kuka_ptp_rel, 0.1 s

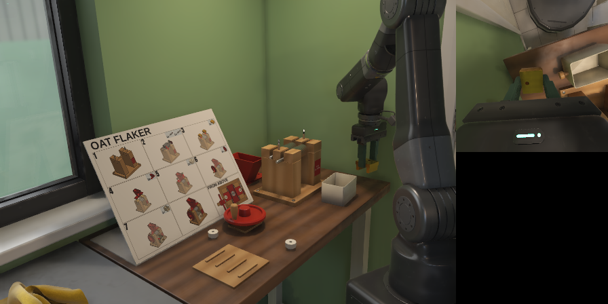R joints 19 25 95 0 60 -28, 441 -198 80, -1 0 -100, -16 99 0, 44. Torso joints 358. Base. Camera -449 699 503, 86 -41 -30, -44 -90 -5

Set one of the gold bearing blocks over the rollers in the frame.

PTP_REL {A1 -1.11, A2 -1.36, A3 -1.73, A4 -0.24, A5 3.07, A6 0.80}
GRIP(33.7)
